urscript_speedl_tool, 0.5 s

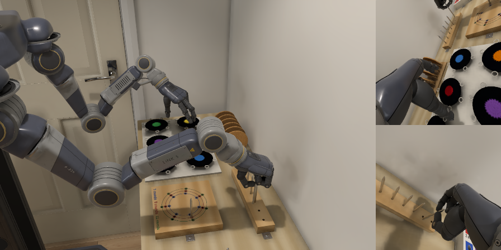R 176 586 655, 10 99 -1, 98 -10 16, 0, tips 17 36 106, 19 52 108, 6 44 66, -10 41 60, -22 41 54. L -47 574 1044, 19 98 2, -79 14 59, 96, tips 15 12 123, 23 -106 124, 6 -106 125, -10 -40 66, -21 -39 60. Base. Camera 704, -1 50 86, 100 3 0

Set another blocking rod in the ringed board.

speedl(in_tool([0.067, -0.188, -0.017, 0.00, -0.45, -0.04]), a=5) # right
rq_move(254) # right
set_thumb([0.000, 0.000, 0.000]) # right
set_index([0.000, 0.000, 0.000]) # right
set_middle([0.000, 0.000, 0.000]) # right
set_ring([0.000, 0.000, 0.000]) # right
set_little([0.000, 0.000, 0.000]) # right
speedl(in_tool([0.000, 0.000, 0.000, 0.00, 0.00, 0.00]), a=5) # left
rq_move(0) # left
set_thumb([0.000, 0.000, 0.000]) # left
set_index([0.000, 0.000, 0.000]) # left
set_middle([0.000, 0.000, 0.000]) # left
set_ring([0.000, 0.000, 0.000]) # left
set_little([0.000, 0.000, 0.000]) # left
set_base([0.000, 0.000, 0.000])
